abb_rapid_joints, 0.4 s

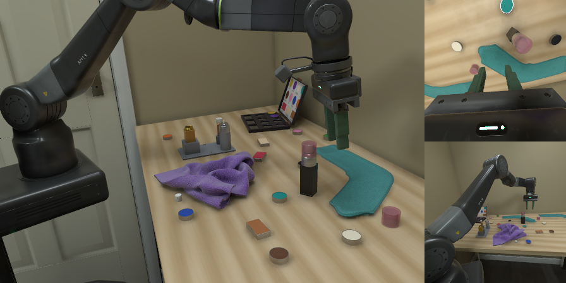R joints 50 62 34 3 78 -18, 487 -602 145, 10 -6 -99, 54 84 1, 38. Torso joints 429. Base. Camera -64 -1005 391, 52 79 -34, 82 -57 -8
MoveAbsJ [50.3,61.9,33.7,2.5,78.0,-18.3], vmax, fine, tool0;
g_MoveTo 37.6;
Set_torso [429.1];
Set_base [0.0,0.0,0.0];

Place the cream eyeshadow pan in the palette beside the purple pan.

MoveAbsJ [57.0,67.6,30.4,3.7,74.2,-26.0], vmax, fine, tool0;
Set_base [0.1,0.2,0.0];
